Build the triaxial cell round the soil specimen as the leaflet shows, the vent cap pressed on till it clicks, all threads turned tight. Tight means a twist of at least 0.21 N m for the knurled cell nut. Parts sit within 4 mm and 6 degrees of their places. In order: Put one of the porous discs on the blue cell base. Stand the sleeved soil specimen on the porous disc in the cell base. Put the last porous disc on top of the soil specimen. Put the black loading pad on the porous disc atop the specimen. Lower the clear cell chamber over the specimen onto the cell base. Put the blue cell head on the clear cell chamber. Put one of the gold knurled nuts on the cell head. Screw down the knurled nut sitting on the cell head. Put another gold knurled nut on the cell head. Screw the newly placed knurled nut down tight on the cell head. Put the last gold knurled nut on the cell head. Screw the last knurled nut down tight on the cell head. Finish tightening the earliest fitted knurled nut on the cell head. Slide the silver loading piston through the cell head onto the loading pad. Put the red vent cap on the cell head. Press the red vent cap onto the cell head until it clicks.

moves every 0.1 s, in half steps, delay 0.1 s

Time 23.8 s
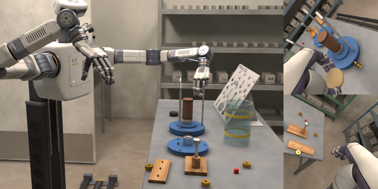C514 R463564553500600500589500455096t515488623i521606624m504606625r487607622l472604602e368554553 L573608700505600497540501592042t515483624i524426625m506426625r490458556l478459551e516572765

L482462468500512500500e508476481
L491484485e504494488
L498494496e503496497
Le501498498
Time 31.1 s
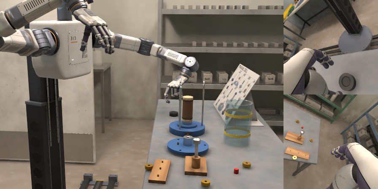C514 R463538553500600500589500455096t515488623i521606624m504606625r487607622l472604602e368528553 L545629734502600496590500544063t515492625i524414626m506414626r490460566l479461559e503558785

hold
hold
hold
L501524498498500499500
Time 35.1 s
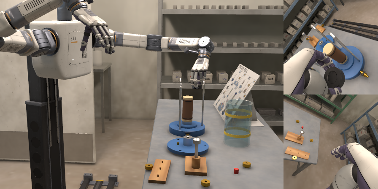C514 R463538553500600500589500455096t515488623i521606624m504606625r487607622l472604602e368528553 L570598694505600497546500589042t515483624i524426625m506427625r489458556l478458551e517551761

L471502446
L457504422
L455504415e507502475
L453504411e509498469
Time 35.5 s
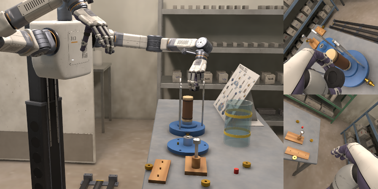C514 R463538553500600500589500455096t515488623i521606624m504606625r487607622l472604602e368528553 L565599684505600498546500589042t515483624i524426625m506427625r489458556l478458551e517552759

L455502412
L464504427
L471510446
L484516469
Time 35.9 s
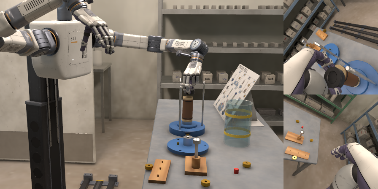C514 R463538553500600500589500455096t515488623i521606624m504606625r487607622l472604602e368528553 L558599670505600498546500589042t515483624i524426625m506427625r489458556l478458551e519552753

L491520485t500489498i499506499m500506498
L500516497t500496500i500502500m500502500
L502510501t500501500i500499500m500499500
Lt500503500i500497500m500497500
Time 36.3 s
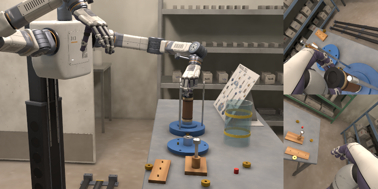C514 R463538553500600500589500455096t515488623i521606624m504606625r487607622l472604602e368528553 L556602666505600497546500589044t515484624i524426626m506426625r489458556l478458551e519554751

Lt500505500i500495500m500495500
Lt500510500i500488500m500487500r500500503l501502502
Lt500506500i500491500m500490500r500501504l500501503
Lr501502507l501502506
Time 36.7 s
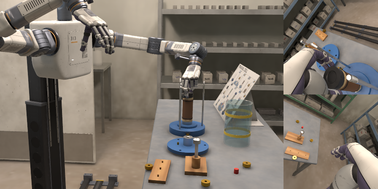C514 R463538553500600500589500455096t515488623i521606624m504606625r487607622l472604602e368528553 L556603666505600497546500589060t515492625i524417626m506417626r490458558l478459552e519554751

Lm500499500r500500504
L499484502r500499503l500500503
L502460504r500500502l500500502
L512446523t500499500r500500502
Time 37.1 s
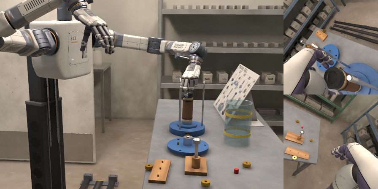C514 R463538553500600500589500455096t515488623i521606624m504606625r487607622l472604602e368528553 L556601666505600497546500589064t515493624i524414626m506414625r490458563l478460558e519554751

L530454555
L545468585r500501501l501500501e495480535
L550474597r500501501e494482536
L548462590e493478531
